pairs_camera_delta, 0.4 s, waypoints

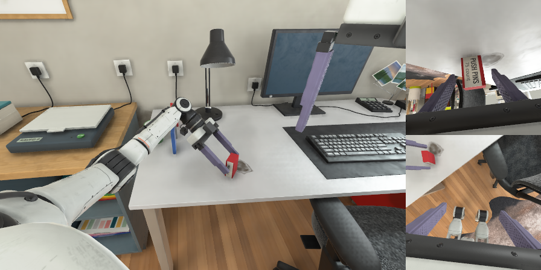R 217 4 257, 0 83 56, 79 35 -51, 128. L 98 96 647, 68 73 6, 47 -49 73, 87. Camera 494, 0 -83 -56

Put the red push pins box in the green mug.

L: position x=+1 y=-6 z=-3 rotation rx=+7.7 ry=+5.9 rz=+7.3 grip=+5
